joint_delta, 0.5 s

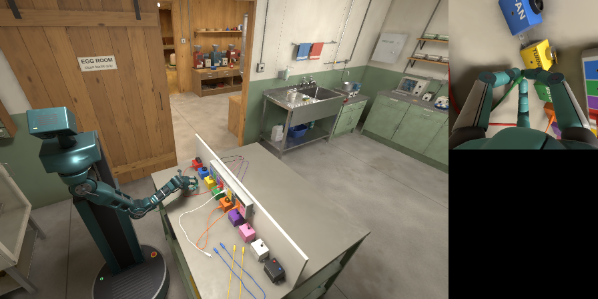R joints -92 26 94 38 -93 44, -24 579 924, -16 81 -57, 79 45 41, 10, tips 0 -14 152, 9 5 151, -13 8 151. Torso joints 644. Base. Camera 991 199 1943, -71 42 -56, 49 87 3

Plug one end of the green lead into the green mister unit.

R496556478447525597497t500502500i500500500m502498499 B500500500
